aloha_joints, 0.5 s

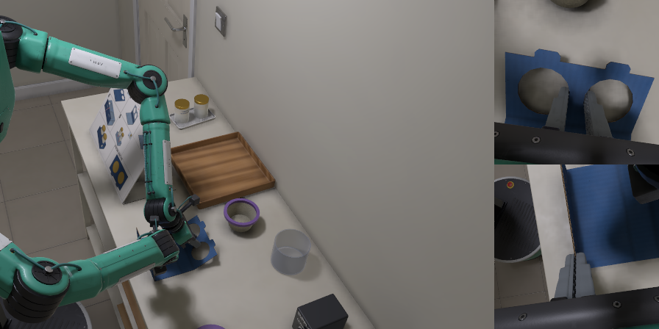R joints 70 17 -107 74 -76 54 -76, 548 12 66, -25 35 -90, 82 57 0, 1. L joints 71 20 -119 80 40 -66 -57, 640 161 29, 44 29 -85, 56 -83 0, 21. Torso joints 869. Base. Camera 844 -870 1318, -5 74 -67, 98 16 10
[1.240, 0.344, -2.082, 1.404, 0.705, -1.155, -0.997, 0.19, 1.215, 0.295, -1.871, 1.296, -1.335, 0.934, -1.321, 0.01, 0.869, 0.000, 0.000, 0.000]

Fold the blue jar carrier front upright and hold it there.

[1.239, 0.343, -2.079, 1.401, 0.710, -1.159, -0.994, 0.34, 1.218, 0.293, -1.875, 1.296, -1.339, 0.936, -1.315, 0.00, 0.868, 0.000, 0.000, 0.000]
